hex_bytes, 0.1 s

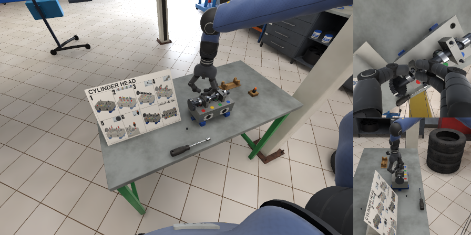R 137 566 667, 0 100 0, 96 0 -28, 12, tips 0 -18 159, 15 16 160, -15 17 161. Base. Head -12 49. Camera 1541, 0 76 65, 100 0 0

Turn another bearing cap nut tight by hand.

7F67E67F87FB7FF59EED1800800800800800800800800800800800800800800
